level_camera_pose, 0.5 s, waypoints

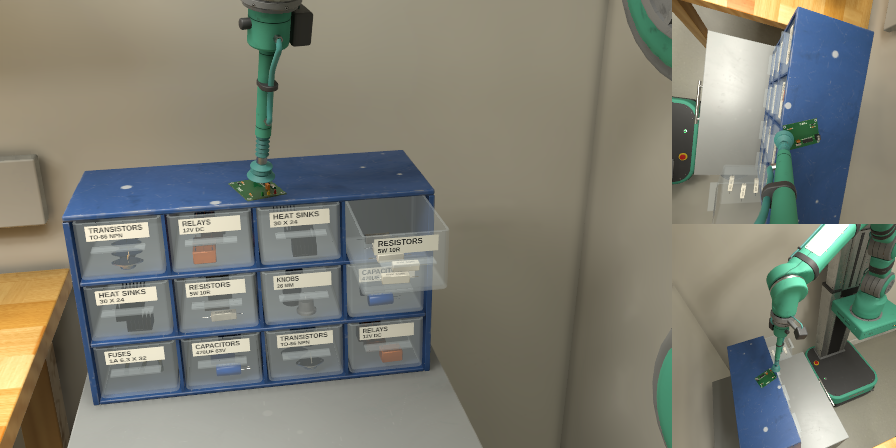R -94 288 848, -12 97 22, -43 -25 87, 40. Camera 581, -1 38 92, 100 2 0
R477572462488597522457475587040

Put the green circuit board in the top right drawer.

R475570467500600500455500589040
